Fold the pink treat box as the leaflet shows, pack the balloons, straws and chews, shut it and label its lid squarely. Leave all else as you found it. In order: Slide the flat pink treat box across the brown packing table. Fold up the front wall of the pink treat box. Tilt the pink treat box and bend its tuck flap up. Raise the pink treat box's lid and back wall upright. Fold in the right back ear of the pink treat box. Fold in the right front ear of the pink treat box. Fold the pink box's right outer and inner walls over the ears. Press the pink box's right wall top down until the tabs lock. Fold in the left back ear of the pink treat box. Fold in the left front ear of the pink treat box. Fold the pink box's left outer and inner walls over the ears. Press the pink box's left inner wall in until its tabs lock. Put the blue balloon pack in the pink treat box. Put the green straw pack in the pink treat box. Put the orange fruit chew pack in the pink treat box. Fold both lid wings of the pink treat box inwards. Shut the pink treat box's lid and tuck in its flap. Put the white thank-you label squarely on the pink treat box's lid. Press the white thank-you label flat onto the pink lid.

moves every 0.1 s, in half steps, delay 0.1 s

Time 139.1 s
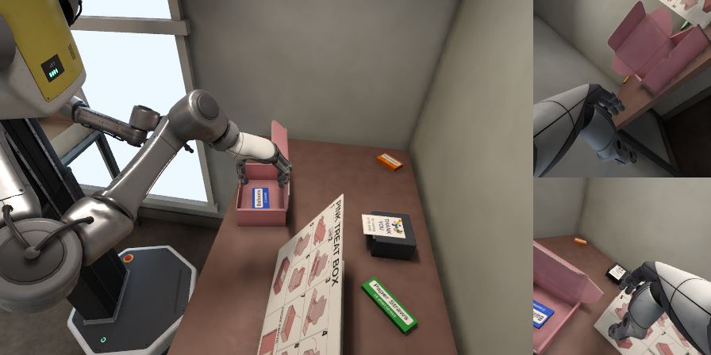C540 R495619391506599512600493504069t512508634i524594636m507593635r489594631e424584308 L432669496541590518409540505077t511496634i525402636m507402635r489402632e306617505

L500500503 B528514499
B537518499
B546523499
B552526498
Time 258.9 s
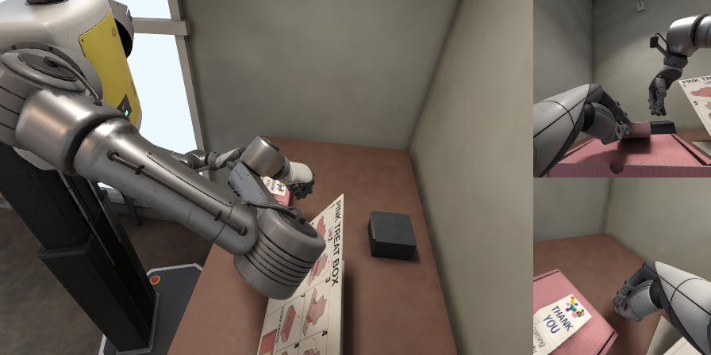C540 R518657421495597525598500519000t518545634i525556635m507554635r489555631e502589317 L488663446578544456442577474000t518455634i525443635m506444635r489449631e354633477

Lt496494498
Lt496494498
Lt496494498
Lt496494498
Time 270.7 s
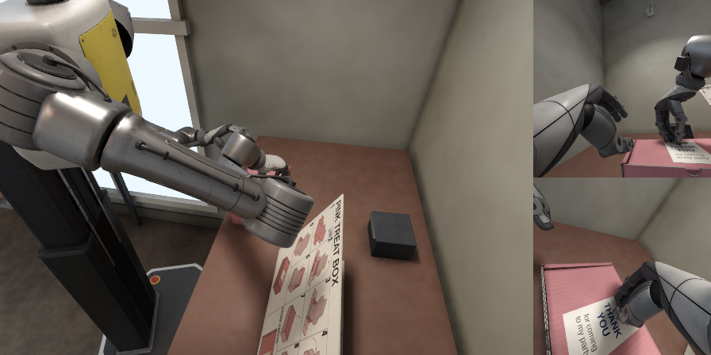C540 R501669442501600507587496548011t516537634i525564636m507564635r489565631e502597343 L475656474578544456442577474039t514477634i525422635m507421635r489421631e344619499

R498490493t499494500i500506500m500507501r500506500
R502468488t498489500i500509500m500512501r500509500e513478490
R513448469e520460470
R521440444t499496500m500504500e522450446
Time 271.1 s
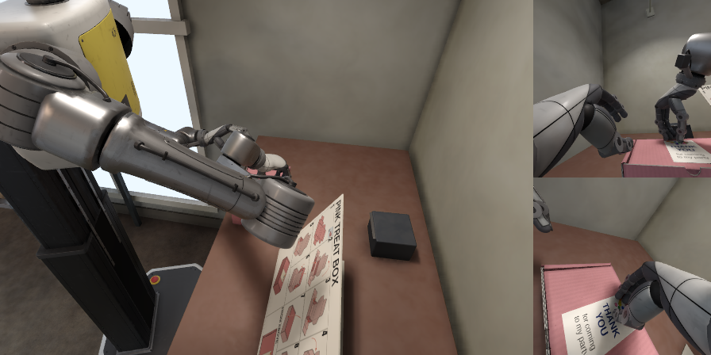C540 R502665441500600507587497548027t515529634i525572636m507573636r489572631e504594340 L476656474578544456442577474039t514477634i525422635m507421635r489421631e344619499

R525438430m500499500e520444430 L497498497501500498500
R526444433t500501500
R516462459
R506486484
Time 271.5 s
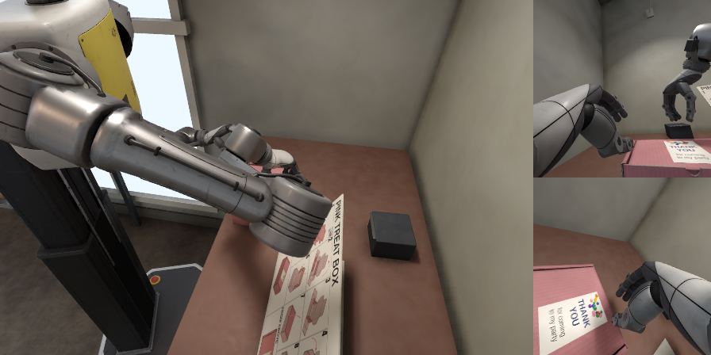C540 R507654428501600507588496548030t515527634i525574636m507574636r489574631e507584327 L475656473579544456442577474039t514477634i525422635m507421635r489421631e344619499

hold
R497500500498500499500
hold
hold
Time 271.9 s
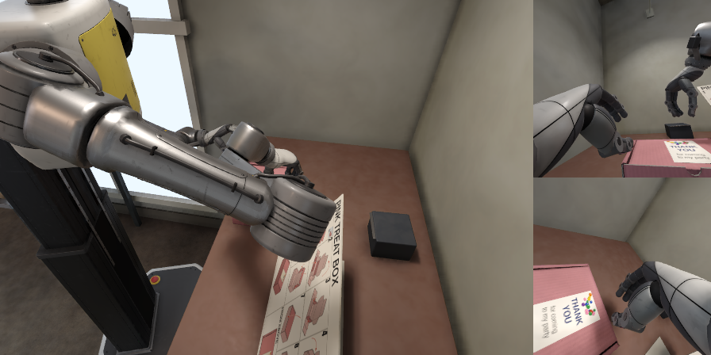C540 R508653427501600506587496548030t515528634i525574636m507574636r489574631e507584328 L476656474579544456442577474039t514477634i525422635m507421635r489421631e344619499

hold
hold
L497498497
hold
R498498499
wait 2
R498482499t499496500i500504500m500504500r500504500 L500484503t499504500i500496500m500496500r500496500
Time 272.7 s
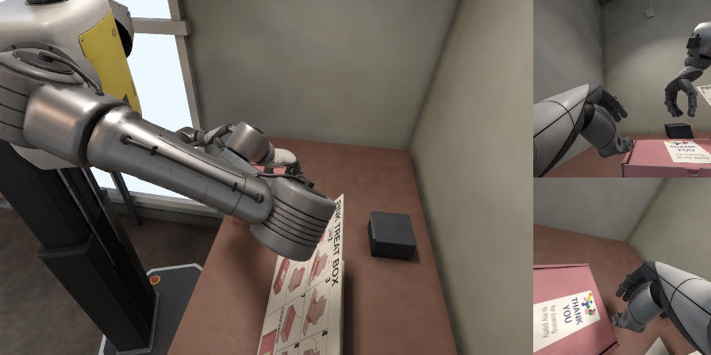C540 R508653427501600506587496548030t515528634i525574636m507574636r489574631e507584328 L475656473579544456442577474039t514477634i525422635m507421635r489421631e344619499

R498466499t499493500i500507500m500507500r500507500 L502470507t499507500i500493500m500493500r500493500
R500456497t499491500i500509500m500509500r500509500 L499462510t499509500i500491500m499491500r500491500
R500456497 L499462510
R498456499e513468500 L501462511
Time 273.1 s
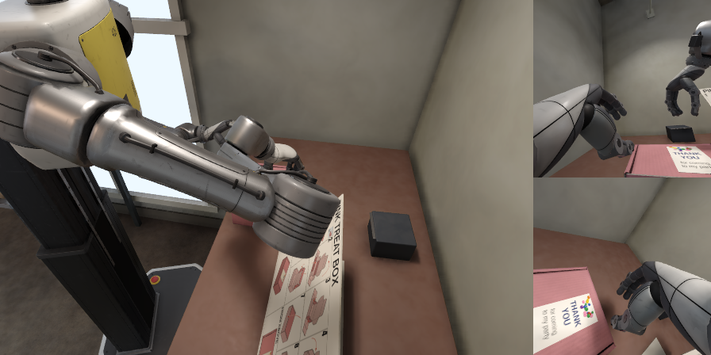C540 R508646427501600506587496548046t514520634i525582636m507582636r489582631e508580327 L476650475578544456442577474055t513485634i525414635m506413635r489413631e342617500

R498456499e513466503 L502462510
R498456499e512468502 L499462510
R498458499 L501464508
R497472497 L499476504
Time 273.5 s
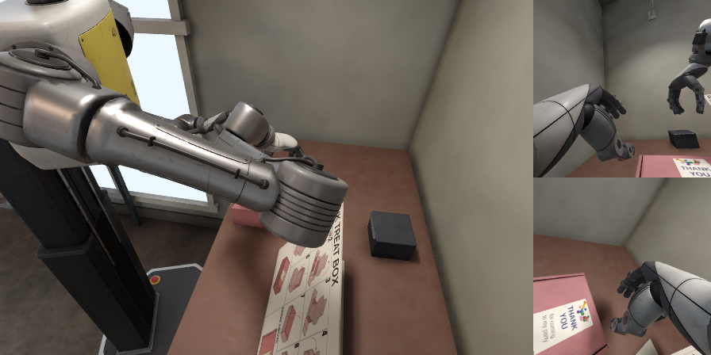C540 R508638427501600506587496548049t513518634i525584636m507584636r489584631e511574327 L476643478578544456442577474058t513487634i525412635m506411635r489411631e340616500

hold
L498498499
hold
hold
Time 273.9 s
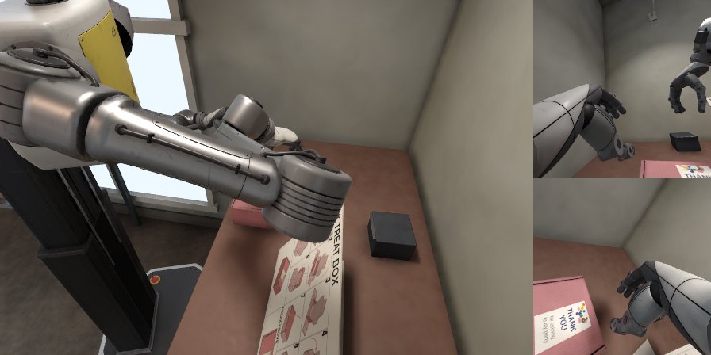C540 R508635427501600506587496548049t513518634i525584636m507584636r489584631e511573327 L476641478578544456442577474058t513487634i525412635m506411635r489411631e340615501

hold
hold
hold
hold
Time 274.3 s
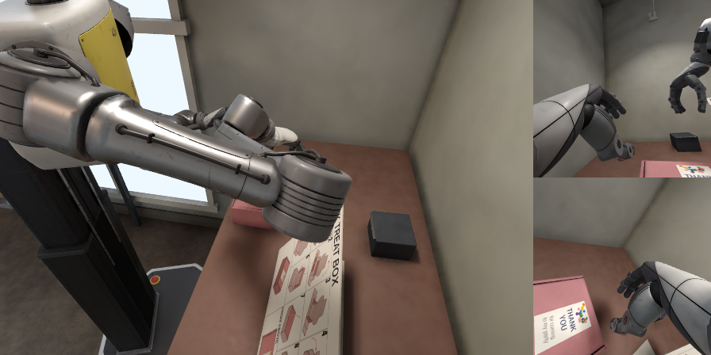C540 R508635427501600506587496548049t513518634i525584636m507584636r489584631e511573327 L476641478579544456442577474058t513487634i525412635m506411635r489411631e340615501

hold
hold
hold
hold
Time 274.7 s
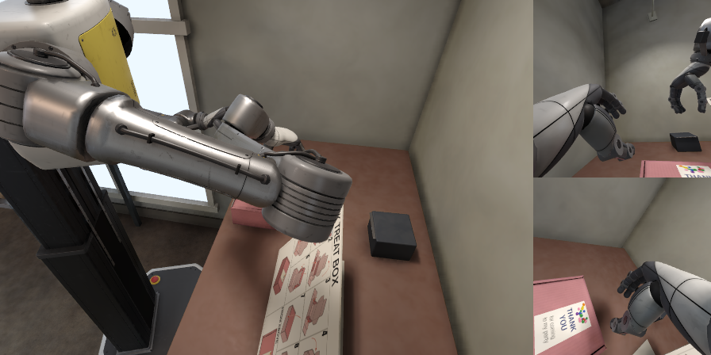C540 R508635427501600506587496548049t513518634i525584636m507584636r489584631e511573327 L476641478579544456442577474058t513487634i525412635m506411635r489411631e340615501

done
